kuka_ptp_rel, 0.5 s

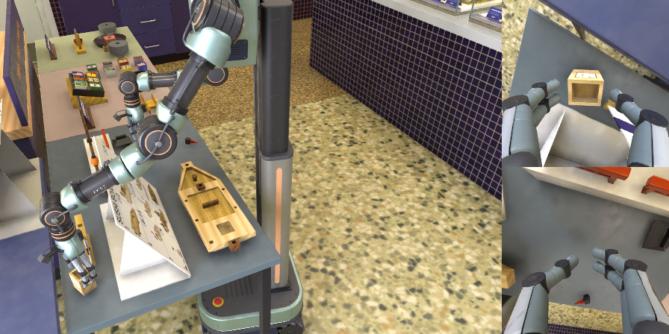R joints -7 -2 99 -2 -91 58, 379 -228 119, 0 0 -100, 52 -85 0, 19, tips 0 -19 145, 12 17 147, -12 18 147. L joints 31 14 37 12 -69 119, 530 387 69, -1 1 -100, 65 -76 -2, 73, tips 0 46 146, 12 -45 147, -12 -45 147. Torso joints 928. Base. Camera 160 1269 1024, -12 -80 -59, -99 16 -2

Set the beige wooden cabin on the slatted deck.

R: GRIP(19.7)
L: PTP_REL {A1 1.71, A2 -0.32, A3 -4.35, A4 -0.29, A5 2.64, A6 -0.59}
L: GRIP(66.0)
L: SET_thumb({thumb_x 0.0, thumb_y -2.9, thumb_z 0.0})
L: SET_index({index_x 0.0, index_y 3.2, index_z 0.0})
L: SET_middle({middle_x 0.0, middle_y 3.2, middle_z 0.0})
